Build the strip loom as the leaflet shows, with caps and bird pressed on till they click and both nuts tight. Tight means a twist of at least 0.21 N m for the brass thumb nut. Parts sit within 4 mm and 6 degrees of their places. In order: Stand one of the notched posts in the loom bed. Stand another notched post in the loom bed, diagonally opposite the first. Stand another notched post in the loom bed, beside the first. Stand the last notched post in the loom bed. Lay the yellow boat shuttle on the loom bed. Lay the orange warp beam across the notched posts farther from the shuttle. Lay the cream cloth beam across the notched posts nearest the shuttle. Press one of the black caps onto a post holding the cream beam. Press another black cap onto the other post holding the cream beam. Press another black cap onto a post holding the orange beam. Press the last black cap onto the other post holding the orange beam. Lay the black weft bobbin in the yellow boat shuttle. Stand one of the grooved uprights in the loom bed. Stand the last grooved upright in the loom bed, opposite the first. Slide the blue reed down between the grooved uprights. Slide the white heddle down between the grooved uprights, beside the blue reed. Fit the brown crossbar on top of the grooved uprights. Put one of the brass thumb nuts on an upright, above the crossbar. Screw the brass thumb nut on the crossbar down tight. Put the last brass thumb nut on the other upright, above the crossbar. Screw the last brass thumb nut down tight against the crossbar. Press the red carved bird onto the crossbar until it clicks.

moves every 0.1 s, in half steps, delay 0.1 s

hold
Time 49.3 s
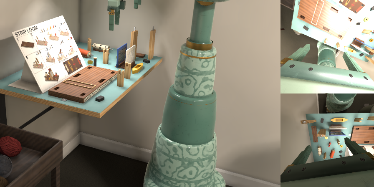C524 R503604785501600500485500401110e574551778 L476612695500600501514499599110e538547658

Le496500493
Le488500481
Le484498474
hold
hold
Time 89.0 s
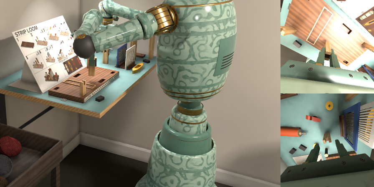C524 R462660771501600499594499467052e533618776 L450657686501600500492500600015e453612614

L426496441499432501500
L431496442499432501500
L433498445499434501500
L435500447499434501500
L438502449499434501500
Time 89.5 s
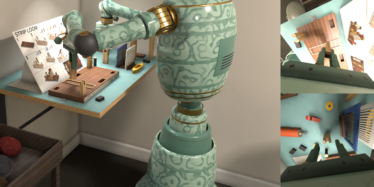C524 R462660772501600499594499467052e533618776 L430657670501600500436500577015e456606603

L442506453500438500500
L454520462501450501500
L467532471500466503500
L483526483499484501500
hold
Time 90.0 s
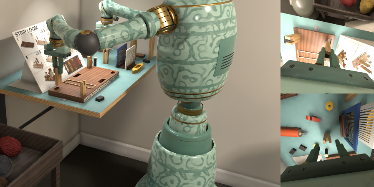C524 R462661772501600499594499467052e533618776 L416661659501600501407500537015e457605599

hold
hold
hold
L501502501
L500504503
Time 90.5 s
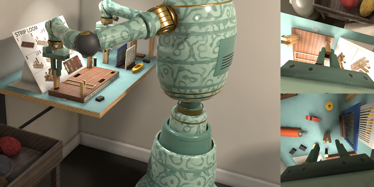C524 R462661772501600499594499467052e533618776 L415662659500600500406500535015e457605600

L500504503
L500504503501500501500
L499506501
L500508500
L500510500
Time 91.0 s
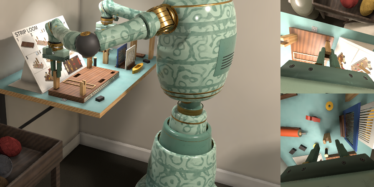C524 R462660772501600499594499467052e533618776 L415664659500600501406500535015e457606600

L501510501
L503508500
L501508499
L501510499
L500510500
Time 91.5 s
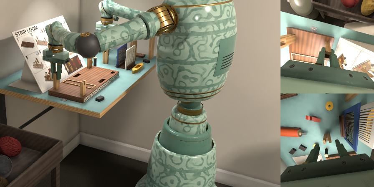C524 R462661772501600499594499467052e533618776 L415667659500600501406499535015e457607600

L501510501
L501508499
L501508499
L501508499
L501506501
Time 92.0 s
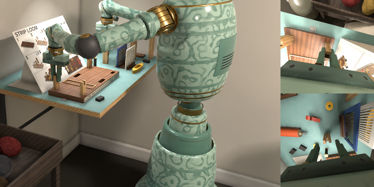C524 R462661772501600499594499467052e533618776 L415670659500600501406499535015e458608600

hold
hold
L500500500
hold
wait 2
L500500500500500500512
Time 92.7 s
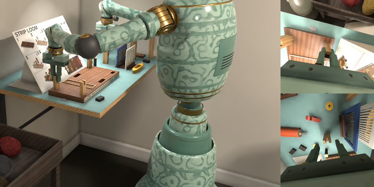C524 R462661772501600499594499467052e533618776 L415670659500600501406500535015e457608601

hold
hold
hold
hold
hold
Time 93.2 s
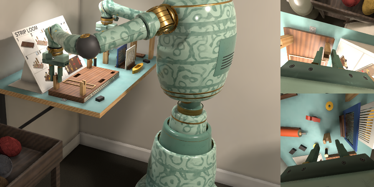C524 R462661772501600499594499467052e533618776 L415670659500600501406500535027e457608601

hold
R501522499500496500500 L503468500500504500500
R503544500499494501500 L503442500500506500500
R503552500 L501438499499502501500
R501546501 L501454499499496501500
R500530500 L500476500500496500500
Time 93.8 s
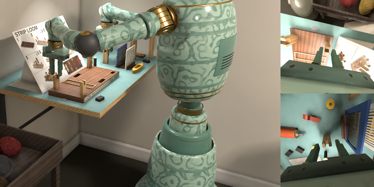C524 R463668772501600499595499469052e534622775 L415661659500600501407499537027e457605600

R500516500 L500492500
hold
hold
hold
R501498499500500500460
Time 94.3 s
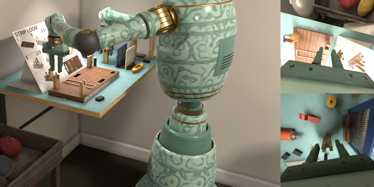C524 R462672772500600499595499469052e534623774 L415658659500600501407500536027e457604600

R501498499500500500460
R501500499500500500460
R501500501500500500490
R501500501500500500490
R501500501500500500490
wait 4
R504472487501488501500
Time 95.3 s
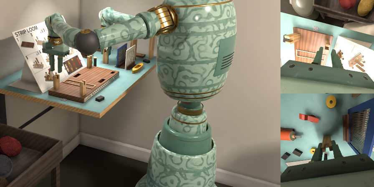C524 R462672772500600499595499469029e534623774 L415658659500600501407500536027e457604600

R509446470501474501500
R516446446501454499500
R519466427501438499500
R520478417500432500500
R522482419500430500500
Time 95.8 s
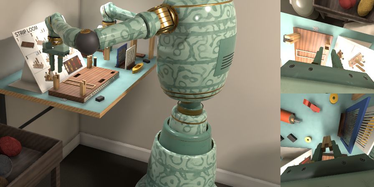C524 R465663762500600500600500499029e534623775 L415658659500600501407500536027e457604600

R523482417499430499500
R523484417499430499500e490494488
R522486416500430500500e487490488
R523490417500430500500e486486489
R523494420500432500500e485492481
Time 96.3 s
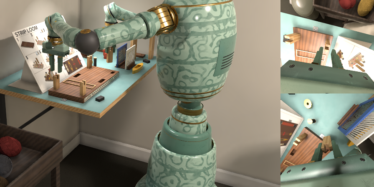C524 R470659740500600500581500559029e533623772 L415658660500600501407500536027e457603600

R521500423499434499500
R518514434499444499500e491512469
R514526450500458500500e497514477
R508520474500478500500e500510489
R504508490500492500500e500504497
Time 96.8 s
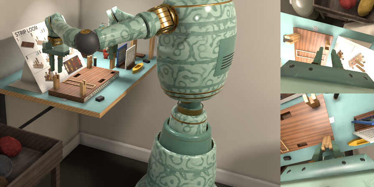C524 R475662722501600500539500592029e530624765 L415658659500600501407500536027e457604600

hold
hold
hold
R501500501
R504504501
R504506501
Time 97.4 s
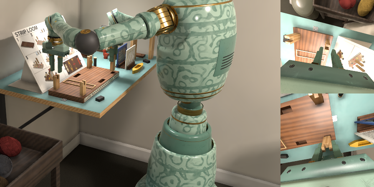C524 R476663721501600500536500593029e530625765 L415658659500600501407500536027e457604600

R504506501
R503506500
R503508500
R500510500
R500512500
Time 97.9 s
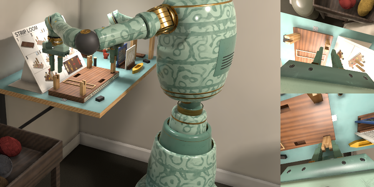C524 R476665721501600500536500593029e531626765 L415658659500600501407500536027e457604600

R500510500
R501510499
R501510499
R501512499
R501510501
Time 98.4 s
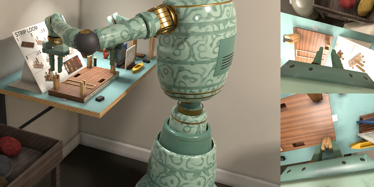C524 R476668721501600500536500593029e532628764 L415658659500600501407500536027e457604600

R501510501
R500510500
R501510499
R501506499
hold
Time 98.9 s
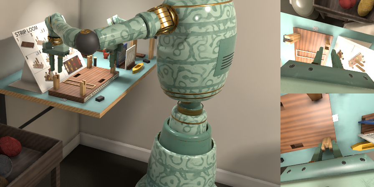C524 R476671721501600500536500593029e533630764 L415658659500600501407500536027e457604600

hold
R500500500
hold
hold
hold
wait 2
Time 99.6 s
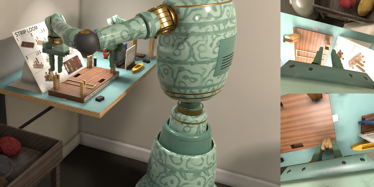C524 R476671721501600500536500593029e532630763 L415658659500600501407500536027e457604600

hold
hold
R500500500500500500512
hold
R501498499
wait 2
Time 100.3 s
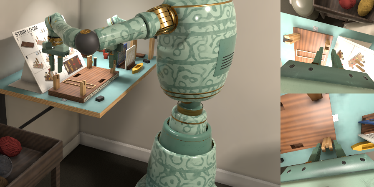C524 R476671721501600500536500593041e532630763 L415658659500600501407500536027e457604600

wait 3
R501472501 L527490509500520500500
R503444508 L554482518501540501500
R502428532 L569488524500554503500
R503430561 L573500528500562503500
R502446585 L577508535499566501500
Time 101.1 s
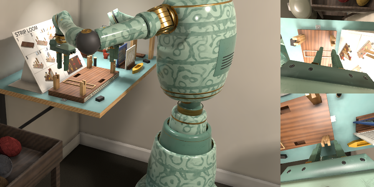C524 R476661724501600500536500593041e531623768 L424656663498600501418498557027e458603598

R503466599 L580508540500566503504
R504480606e534492554 L589510546500564503500
R506486607e534492551 L592512551500560503500
R506492610 L592512557499560504500
R503496610 L591512561497562503505
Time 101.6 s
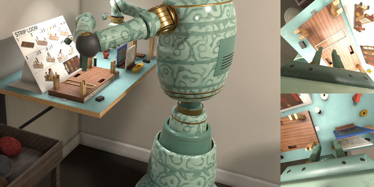C524 R477652749501600499536500593041e537617783 L446658673496600502463496593031e457607600

R503500610 L588512564497562503500
R504502609 L584512566497562503500
R504500609 L581512569499564504500
R504500603 L575512572499564504504e493544598
R504500583501500499500 L571512573496564504500e499542603
